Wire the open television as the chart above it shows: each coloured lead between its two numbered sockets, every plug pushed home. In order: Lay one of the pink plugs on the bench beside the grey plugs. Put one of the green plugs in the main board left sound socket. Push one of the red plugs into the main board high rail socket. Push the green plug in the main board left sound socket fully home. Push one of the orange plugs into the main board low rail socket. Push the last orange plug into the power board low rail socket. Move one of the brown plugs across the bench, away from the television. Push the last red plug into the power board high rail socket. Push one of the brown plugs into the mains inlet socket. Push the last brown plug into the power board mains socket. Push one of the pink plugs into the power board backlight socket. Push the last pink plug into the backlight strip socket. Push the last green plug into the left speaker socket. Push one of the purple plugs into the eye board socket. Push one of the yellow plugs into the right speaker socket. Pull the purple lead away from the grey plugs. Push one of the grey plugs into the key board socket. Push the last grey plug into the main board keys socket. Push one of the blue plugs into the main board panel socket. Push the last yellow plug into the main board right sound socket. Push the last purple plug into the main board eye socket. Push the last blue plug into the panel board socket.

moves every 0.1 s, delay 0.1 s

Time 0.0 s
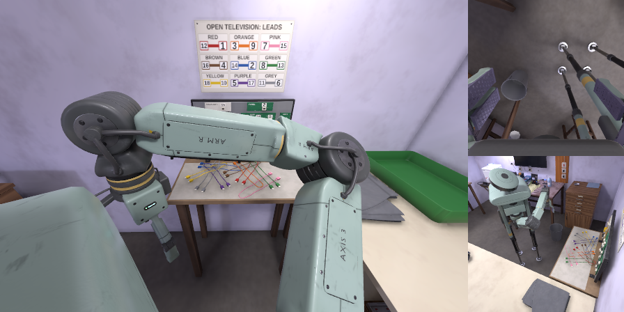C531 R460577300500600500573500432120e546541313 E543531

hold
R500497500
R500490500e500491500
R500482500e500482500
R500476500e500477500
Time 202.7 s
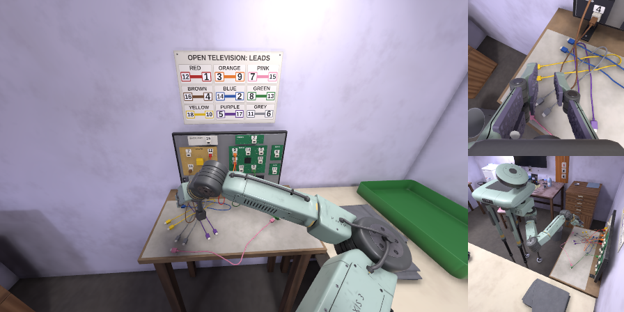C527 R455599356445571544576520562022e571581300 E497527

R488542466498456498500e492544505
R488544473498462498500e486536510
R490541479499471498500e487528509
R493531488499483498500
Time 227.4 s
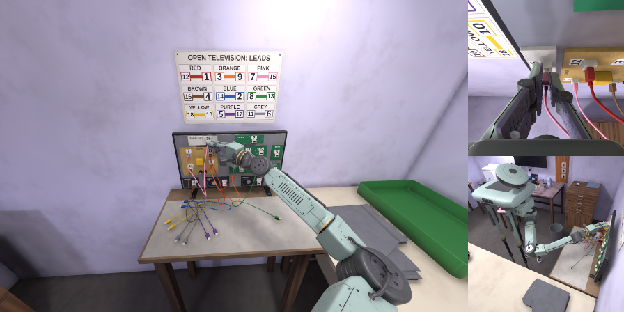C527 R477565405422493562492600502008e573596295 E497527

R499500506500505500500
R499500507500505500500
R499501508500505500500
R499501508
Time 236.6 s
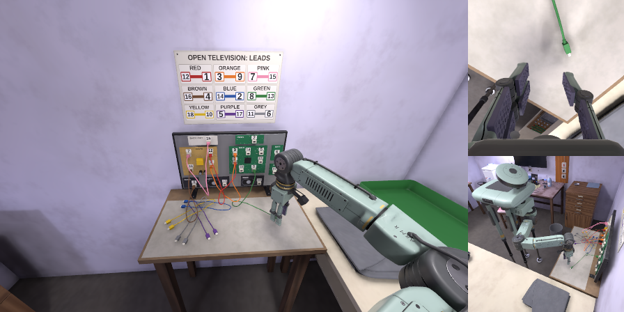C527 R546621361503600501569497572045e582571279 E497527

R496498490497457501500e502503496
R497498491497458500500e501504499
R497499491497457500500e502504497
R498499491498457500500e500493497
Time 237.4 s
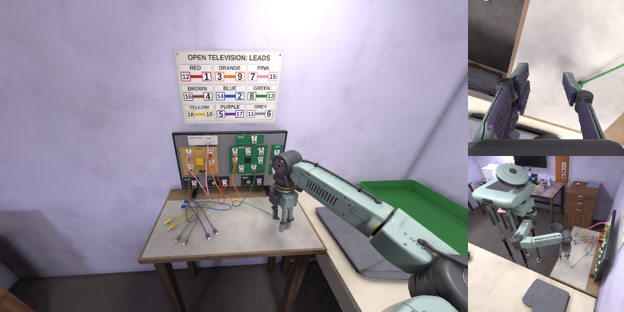C527 R544619353504600497452504588045e583570275 E497527

R500498491499458498500e501489491
R500499492499458498500e501490491
R500505493499464498500e502499493
R500510495499472499500e503505494
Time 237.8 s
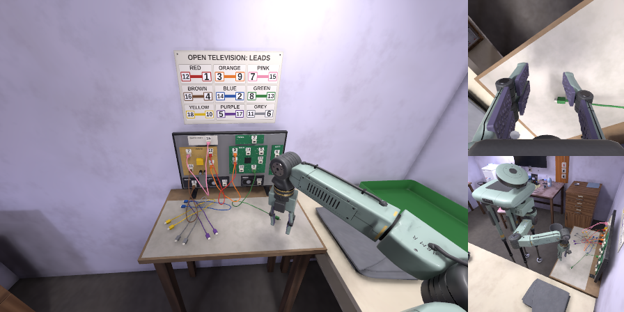C527 R544619349508600499410508543045e584567272 E497527

R500512497499484499500e502507498
R500511499500494499500e501506500
R500507500
hold
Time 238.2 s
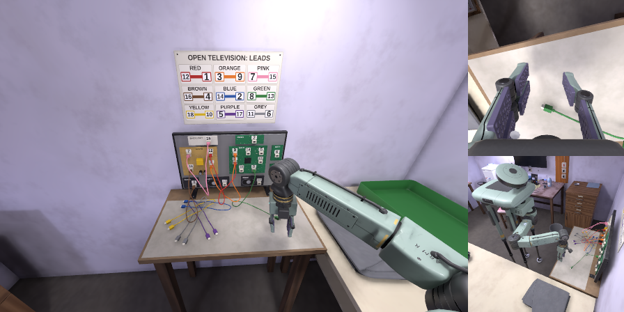C527 R544623348510599501402510517046e585570271 E497527

hold
R500500500
hold
R500500501500506501500
R500500502500513501500
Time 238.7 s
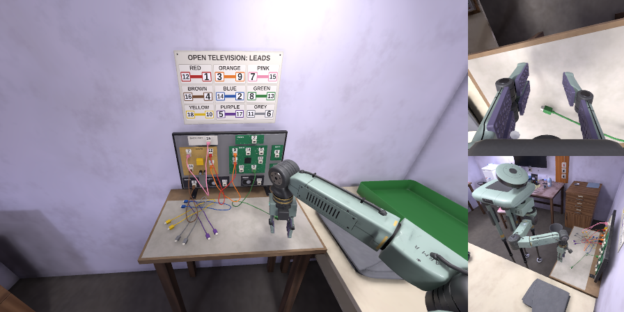C527 R544624348510599501402510518046e585570270 E497527

R500499505500523501500
R499499507500532502500e497495507
R499499508501539502500e496494508
R500499508501541501500e497495506
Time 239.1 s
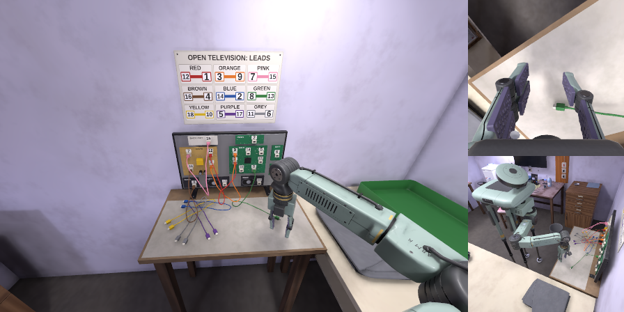C527 R543624350507600498416507554046e584569273 E497527

R501499508501541502500e497496506
R501499509502542502500e497495505
R501499509502542501500e498495503
R501499509502542500500e498495503
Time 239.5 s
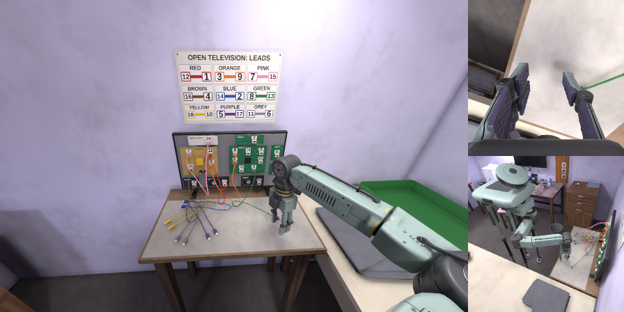C527 R544623354503600497462504592045e583567275 E497527

R502499510502543500500e498494502
R502499510503543500500e497493503
R503498509502542500500e497493503
R503498509502541500500e497492502
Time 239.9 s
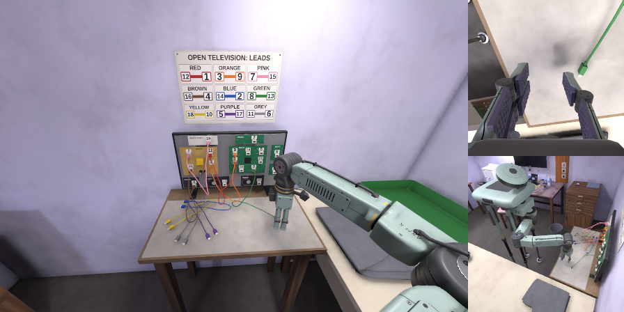C527 R544623358502600499523501597045e581565276 E497527

R504499509502542499500e497492502
R504499508502542498500e496491503
R504499508502542498500e495490505
R504499508502542498500e495490505
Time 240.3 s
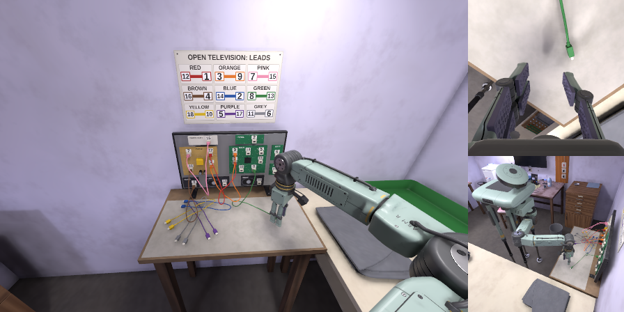C527 R546622361503600500575498566045e580561278 E497527

R504499508501542498500e494490507
R505499507501542498500e493490508
R506499507500543497500e493490507
R505498507500542497500e495500510
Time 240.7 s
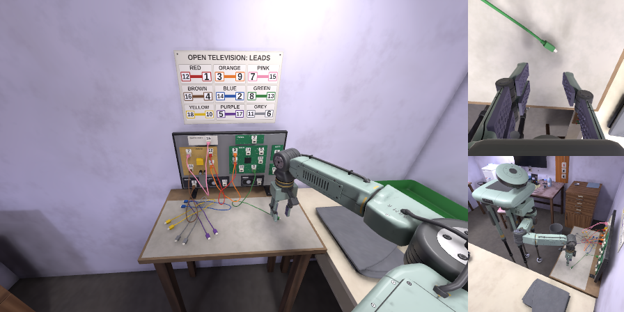C527 R548622365506600499599494510046e577557280 E497527

R505498507500542498500e497507511
R505499506500542498500e496503510
R505500505499541498500e494497510
R505499505498543497500e492494510
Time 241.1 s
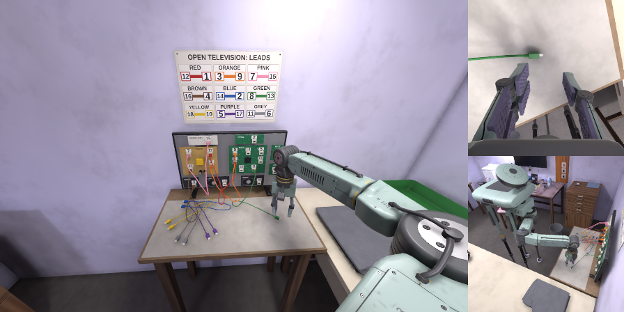C527 R550621367507600494587491451045e575557285 E497527

R504499505498542498500e492495510
R504499504498542498500e493496509
R504499504498542498500e494497507
R504499504498543499500e495497507
